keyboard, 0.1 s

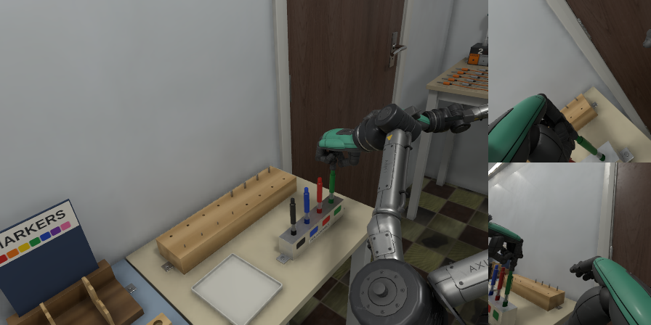R 329 468 854, -78 53 -34, -62 -70 35, 96, tips 15 -12 123, 21 106 124, 4 106 125, -13 107 122, -28 104 102. L 168 453 713, -17 96 21, 61 27 -74, 0, tips 21 -44 80, 17 -47 124, 6 -44 74, -10 -40 66, -22 -39 59. Base. Camera 610, -5 51 86, 100 10 0

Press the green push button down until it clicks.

L> r2
